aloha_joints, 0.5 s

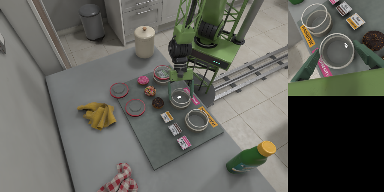R joints 2 26 144 -51 -33 -167, 651 82 62, 49 41 -77, 63 -77 0, 103. Torso joints 632. Camera 1205 221 834, -48 -32 -82, -55 84 0
[0.035, 0.458, 2.509, -0.898, -0.574, -2.922, 0.99, 0.632]

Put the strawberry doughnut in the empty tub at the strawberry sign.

[0.021, 0.430, 2.516, -0.818, -0.556, -2.930, 1.00, 0.632]
